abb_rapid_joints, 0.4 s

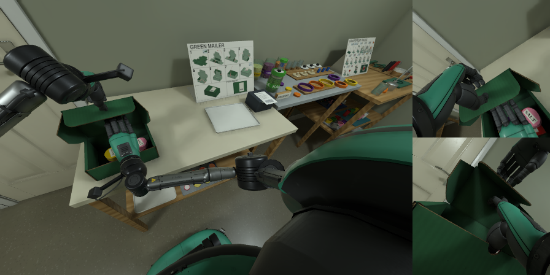R joints 42 17 -74 95 -54 -68 92, 562 49 71, 82 5 -57, 57 1 82, 96, tips 15 -37 105, 21 130 107, 4 132 107, -12 131 104, -30 124 84. L joints 72 28 -59 109 22 -90 60, 577 40 221, 31 1 -95, -95 0 -31, 22, tips 16 -32 123, 21 -69 125, 4 -70 125, -12 -70 122, -28 -72 109. Torso joints 235. Base. Head -30 42. Camera 127 -42 484, 55 -37 -75, -50 -87 7
T_ROB_R: MoveAbsJ [42.2,16.9,-74.0,95.2,-54.4,-67.9,91.8], vmax, fine, tool0;
T_ROB_R: g_MoveTo 96.0;
T_ROB_R: Set_thumb [15.1,-37.4,104.6];
T_ROB_R: Set_index [20.7,130.0,106.8];
T_ROB_R: Set_middle [4.2,131.5,107.3];
T_ROB_R: Set_ring [-12.2,130.6,104.4];
T_ROB_R: Set_little [-30.4,124.2,84.4];
T_ROB_L: MoveAbsJ [72.1,27.6,-59.1,109.4,22.0,-90.3,60.3], vmax, fine, tool0;
T_ROB_L: g_MoveTo 22.4;
T_ROB_L: Set_thumb [16.3,-32.0,122.6];
T_ROB_L: Set_index [20.7,-68.8,125.0];
T_ROB_L: Set_middle [4.2,-69.9,125.2];
T_ROB_L: Set_ring [-12.1,-69.6,121.5];
T_ROB_L: Set_little [-27.6,-71.5,109.4];
Set_torso [235.4];
Set_base [0.0,0.0,0.0];
Set_head [-30.0,42.1];

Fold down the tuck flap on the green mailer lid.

T_ROB_R: MoveAbsJ [42.2,16.9,-74.4,93.7,-55.8,-67.4,93.4], vmax, fine, tool0;
T_ROB_R: Set_thumb [16.6,-48.4,93.6];
T_ROB_R: Set_index [20.7,130.1,106.7];
T_ROB_R: Set_middle [5.5,137.5,105.0];
T_ROB_R: Set_ring [-12.2,130.7,104.9];
T_ROB_R: Set_little [-30.3,124.9,83.8];
T_ROB_L: MoveAbsJ [69.9,29.5,-61.1,111.8,15.7,-86.5,62.6], vmax, fine, tool0;
T_ROB_L: g_MoveTo 46.7;
T_ROB_L: Set_thumb [14.1,-9.6,125.1];
T_ROB_L: Set_index [20.9,-71.9,125.2];
T_ROB_L: Set_middle [4.2,-71.9,125.6];
T_ROB_L: Set_ring [-12.1,-73.1,121.5];
T_ROB_L: Set_little [-27.6,-74.8,109.3];
